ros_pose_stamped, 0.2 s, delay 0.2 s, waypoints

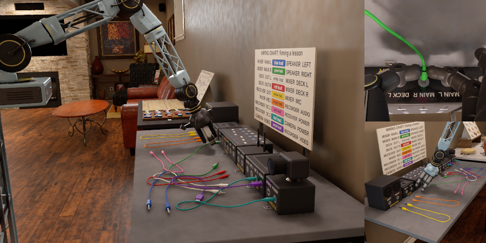R 879 58 39, 44 -5 -90, 20 98 4, 7, tips 0 -18 158, 30 93 177, 0 12 161, -30 94 176. Camera 284 -1398 469, 29 94 -20, 95 -30 -3
pose: {position: {x: 0.8792, y: 0.0584, z: 0.0391}, orientation: {x: 0.102, y: 0.969, z: -0.001, w: 0.226}}
gripper: {position: 0.0069}
thumb: {thumb_x: 0.0000, thumb_y: -0.0177, thumb_z: 0.1582}
index: {index_x: 0.0303, index_y: 0.0934, index_z: 0.1767}
middle: {middle_x: 0.0000, middle_y: 0.0124, middle_z: 0.1609}
ring: {ring_x: -0.0303, ring_y: 0.0940, ring_z: 0.1764}

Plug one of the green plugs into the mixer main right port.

pose: {position: {x: 0.8864, y: 0.0571, z: 0.0395}, orientation: {x: 0.103, y: 0.968, z: -0.001, w: 0.227}}
gripper: {position: 0.0000}
thumb: {thumb_x: 0.0000, thumb_y: -0.0068, thumb_z: 0.1522}
index: {index_x: 0.0303, index_y: 0.0930, index_z: 0.1770}
middle: {middle_x: 0.0000, middle_y: -0.0071, middle_z: 0.1484}
ring: {ring_x: -0.0303, ring_y: 0.0944, ring_z: 0.1764}
